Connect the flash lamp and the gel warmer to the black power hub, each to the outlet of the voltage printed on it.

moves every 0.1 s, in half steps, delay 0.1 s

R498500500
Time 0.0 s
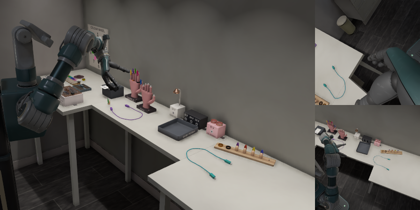C522 R460617611586550488464541416096t515488623i521606624m504606625r487607622l472604602e421565563

Rm500498500
Ri498500500m500481499r500489501l500498501
R498498498i496500500m500456485r500458494l502476507
Ri495500500m502445462r502437467l506446496
Rm502459456r503449447l507439468
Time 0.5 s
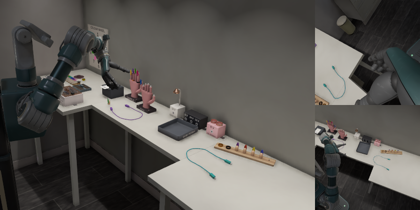C522 R460617611586550488464541416086t515488623i518605624m504572617r487577620l473589608e421565563

Ri498500500m502482469r502477457l505461455
Rl501488464
Rm500499494r500500496l500500486
Ri500499500m500500495r500500495l500501494
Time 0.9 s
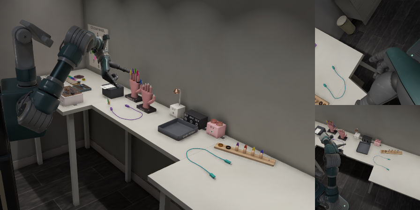C522 R460617611586550488464541416071t515488623i516605624m506543579r490540571l478538564e422565563

R498492498t500506501i500494501
R498482498t500511501i500489501e507500495
R496480497t500512501i500485501e509502495
R498488500t500513500i500486500
